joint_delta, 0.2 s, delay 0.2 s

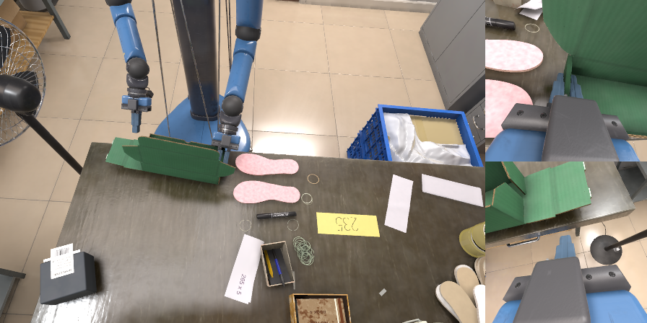R joints -23 -35 118 -29 -43 40, 367 -174 26, 73 -5 -68, -5 -100 1, 0. L joints -6 -18 102 3 -22 5, 511 162 40, 87 -12 -47, -7 -99 12, 12. Torso joints 659. Base. Camera 980 226 973, -47 1 -88, -6 100 5

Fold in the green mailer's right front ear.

R502502495502501499500 L503500492519513486495 B500500500
